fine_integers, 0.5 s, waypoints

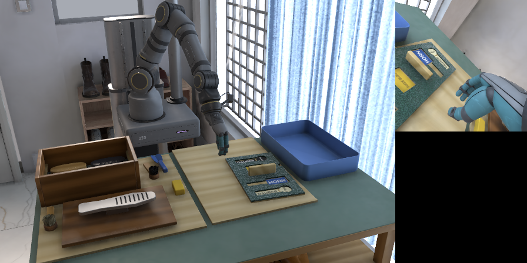R 500 149 103, -4 2 -100, 100 -7 -4, 25, tips 13 21 105, 18 58 105, 4 58 105. Base. Camera 1516 -239 659, -87 27 -41, 31 95 -3
49962,14917,10280,-22676,-21134,167,2451,1301,2091,10491,1775,5799,10506,356,5805,10494,0,0,0

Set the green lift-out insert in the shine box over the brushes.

55031,26921,7635,-23284,-21095,-1,2419,1318,2091,10495,1763,5813,10547,356,5741,10520,11,11,4
